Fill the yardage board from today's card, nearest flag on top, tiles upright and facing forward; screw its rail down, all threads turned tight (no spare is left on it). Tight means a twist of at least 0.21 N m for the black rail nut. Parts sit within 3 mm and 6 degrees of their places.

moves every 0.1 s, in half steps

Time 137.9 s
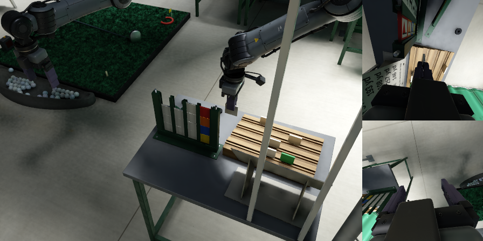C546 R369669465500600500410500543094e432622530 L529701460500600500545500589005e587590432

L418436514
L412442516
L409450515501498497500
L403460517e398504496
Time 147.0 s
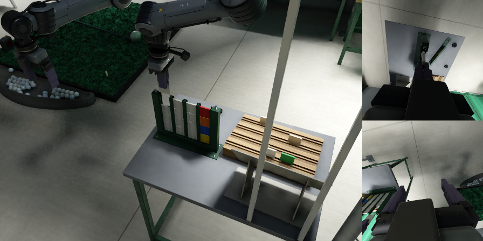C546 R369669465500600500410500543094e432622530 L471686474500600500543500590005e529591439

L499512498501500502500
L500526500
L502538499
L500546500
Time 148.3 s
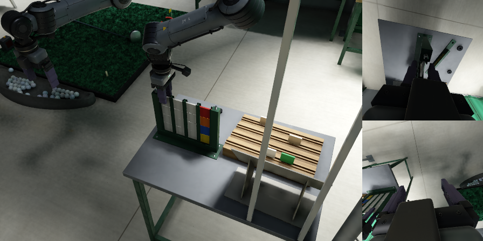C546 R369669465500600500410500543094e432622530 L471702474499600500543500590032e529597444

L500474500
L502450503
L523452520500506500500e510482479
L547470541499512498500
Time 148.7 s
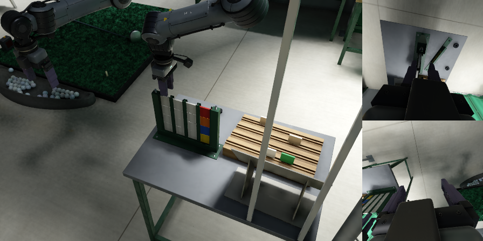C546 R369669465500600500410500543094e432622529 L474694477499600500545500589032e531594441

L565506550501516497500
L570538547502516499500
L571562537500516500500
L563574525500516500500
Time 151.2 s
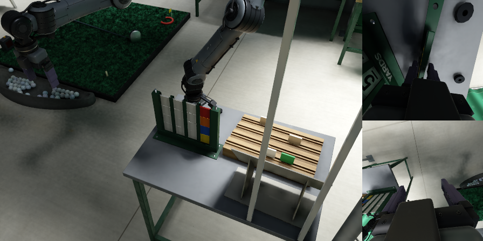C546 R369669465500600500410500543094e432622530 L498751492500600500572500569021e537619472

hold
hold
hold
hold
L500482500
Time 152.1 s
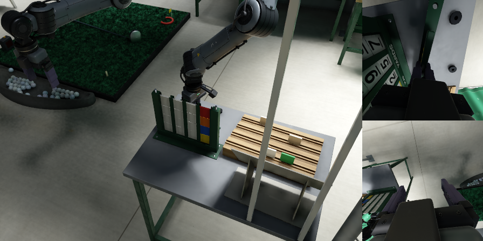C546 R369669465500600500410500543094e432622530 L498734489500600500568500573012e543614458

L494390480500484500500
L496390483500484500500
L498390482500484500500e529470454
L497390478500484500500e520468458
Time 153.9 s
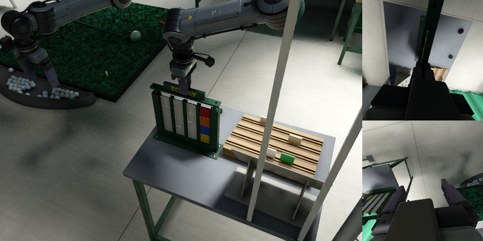C546 R369669465500600500410500543094e432622530 L490687465500600500543500590012e550591430

L500510500
L503510498
L503506498
L498502501
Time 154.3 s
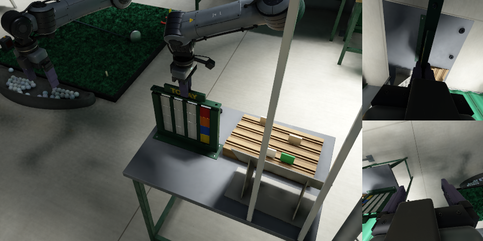C546 R369669465500600500410500543094e432622530 L491689465500600500543500590012e550591431

L493504504
L495506503
L500510500
L502512499
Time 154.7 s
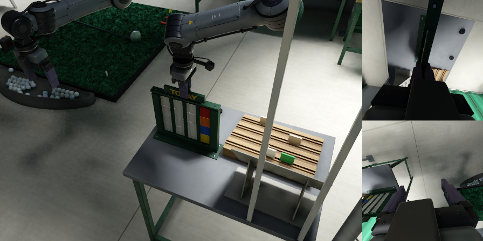C546 R369669465500600500410500543094e432622530 L490691465500600500543500590012e550592432

L502510499
hold
L500500500
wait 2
R513508506500496500460 L500500500500500500520
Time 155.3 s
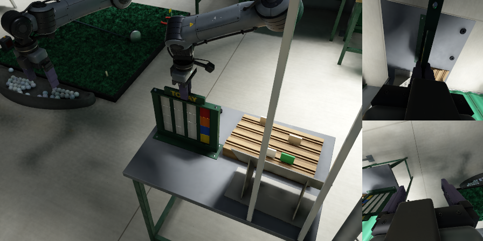C546 R369669465500600500410500543094e432622530 L490692465500600500543500590012e550593432

R529520514500490500460 L500496500
R552538528500482500460 L500474500
R569550535500476500500 L502452503500498500534
R582558539500472500460 L521450527500486500500e508486487
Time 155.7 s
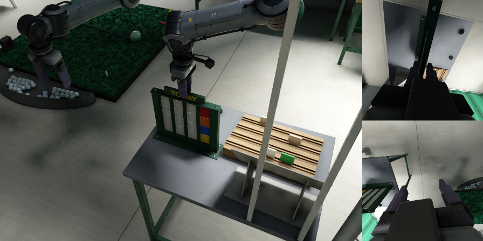C546 R379677470500600500405500531076e440626537 L490687465500600500542500591030e550591431

R583558541500470500470 L540466553500474500500e505486489
R583558545500472500500 L550500568500470500500e509506503
R581558542500472500500 L550536568502468499500e519534521
R584560543500470500500 L549562566502468499500e527550533
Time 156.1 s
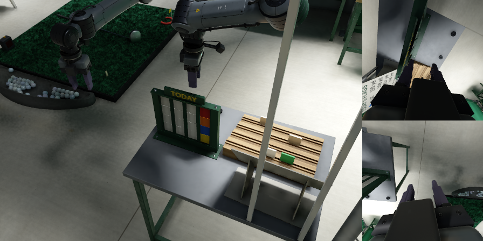C546 R397689479500600500400500509046e453628551 L500686478500600500521500598046e553593432

R584558543500472500500 L543574558500468500500e538558542
R584556543500472500500 L539580551500466500500e542558544
R584558543499470498500 L537584545500466500500e538548542
R583556541499470498500 L534588540500468500500e531540539
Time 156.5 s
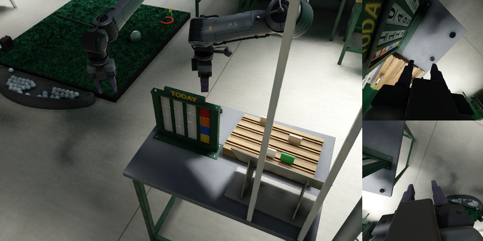C546 R416702489500600500401500487046e459627566 L509704490500600500496500600046e561605441

R583556541500472500500 L533590535500468500500e524534539
R582556544500472500500 L529590533501466502500e519534540
R584556543500472500500 L529590533501468502500e513532542
R585556541500472500500 L531590532498468501500e508534548
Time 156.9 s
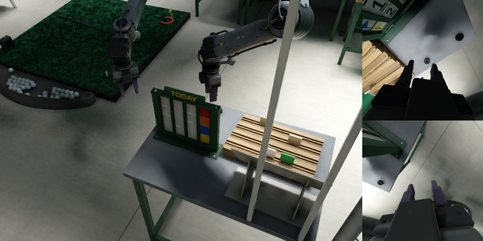C546 R435715498499600500406499466046e457625578 L516724497501600500471500596046e565613451

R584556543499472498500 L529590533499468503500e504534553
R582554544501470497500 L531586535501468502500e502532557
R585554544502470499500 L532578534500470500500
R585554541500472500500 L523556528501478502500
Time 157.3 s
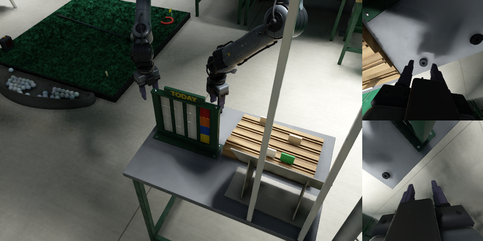C546 R453727507500600501416500446046e452623583 L523743505501600500449500586046e565620463

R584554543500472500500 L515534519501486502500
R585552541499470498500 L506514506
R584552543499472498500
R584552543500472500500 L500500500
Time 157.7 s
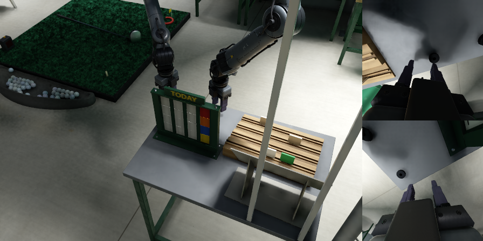C546 R472739517500600500430500429046e451624581 L525747507500600500444499583046e565622468

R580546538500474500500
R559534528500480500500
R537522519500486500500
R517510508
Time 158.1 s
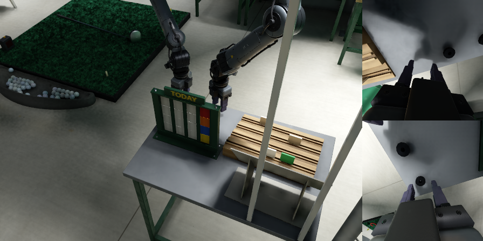C546 R485747523500600500442500418046e454625575 L525747507500600500444500583046e565622468

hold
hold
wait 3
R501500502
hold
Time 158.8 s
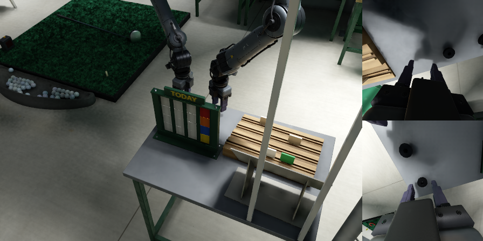C546 R486747523500600500443500418046e455625575 L525747507500600500444499583046e565622468

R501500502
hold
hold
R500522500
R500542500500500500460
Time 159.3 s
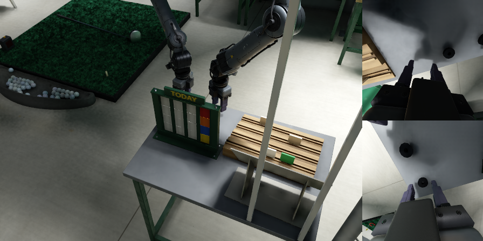C546 R486749524500600500443500418046e456626574 L525747507500600501444499583046e565622468

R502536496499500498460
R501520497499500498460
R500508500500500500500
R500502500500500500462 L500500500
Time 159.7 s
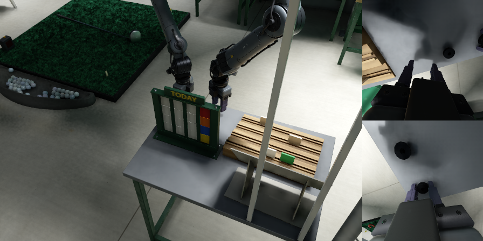C546 R486755524500600500442500418029e458627569 L525747507500600500444499583046e565622468

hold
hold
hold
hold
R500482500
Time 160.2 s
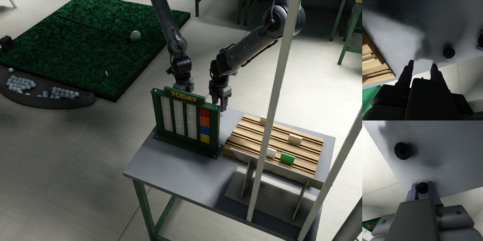C546 R486755524500600500443500418028e458627569 L525747507500600500444499583046e565622468

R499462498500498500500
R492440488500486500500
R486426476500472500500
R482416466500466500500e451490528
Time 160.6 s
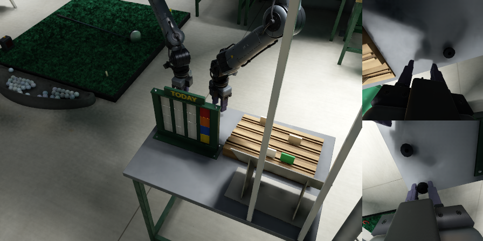C546 R485743521500600500452500413028e451625577 L525747507500600501444499583046e565622468

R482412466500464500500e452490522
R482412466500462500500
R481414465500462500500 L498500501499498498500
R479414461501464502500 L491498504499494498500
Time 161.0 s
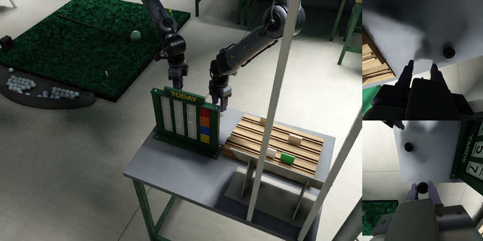C546 R481723514500600500478500403028e440622580 L525747507500600500443500582046e565622468

R479414461501464502500 L479494509500490500500
R477416458500462500500 L465492516500482500500
R477418455500462500500 L449492524500474500500e477510527
R474420450500464500500 L441498527500472500500e468512536
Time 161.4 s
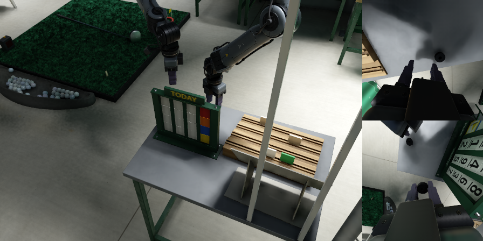C546 R476705505500600500506500400028e436622581 L518746511500600500433500574046e563624472

R472426444500464500500 L442504524500472500500e468512543
R467438440500464500500 L460508519500478500500e474508537
R462448432500464500500 L476506514500486500500
R460470426501464502500 L488504503
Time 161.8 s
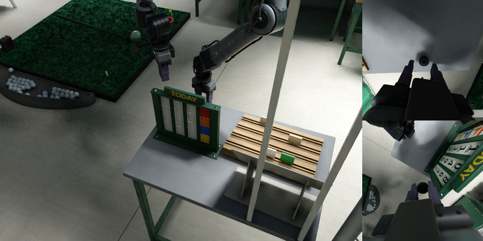C546 R469690492501600500533500406028e450624578 L508747515500600500422500562046e557626479

R462490425501468502500 L497500499500498500500
R470502441500476500500 L500500500
R482506462500484500500 L500500500
R490506485498492501500
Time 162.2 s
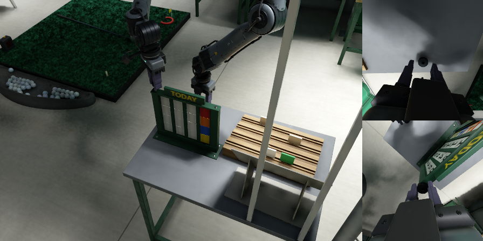C546 R462690479500600501550500414028e455627566 L508747515501600500421500561046e557626480

hold
R500500500
hold
hold
hold
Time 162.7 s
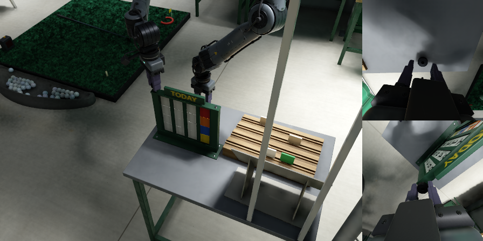C546 R462690478500600500551500414028e454627566 L508747515500600500421500561046e557626480

L500524500
L500542500498500501460
L499534503498500501460
L500518500500500500460
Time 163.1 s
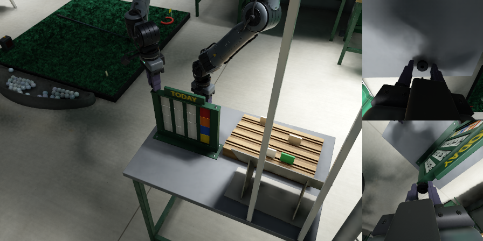C546 R462690478500600500551500414028e454627566 L508754515500600500421500561046e552626485

L502508499
L502502499500500500467
hold
hold
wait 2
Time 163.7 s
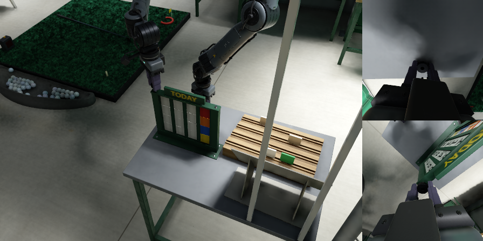C546 R462690478500600500551500414028e454627566 L508754515500600500421500562029e552626486

L500484500
L502464499500498500500
L511440488500486500500e554494444
L520420479500472500500e576488437
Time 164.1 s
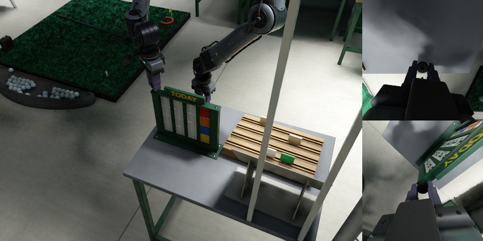C546 R462690478500600500551500414028e454628566 L509747515500600500418500558029e559626479

L524408467500466500500e589484445
L522406461500464500500e591482460
L519408456500464500500e586482474
R500500500 L517410453500464500500e580482487
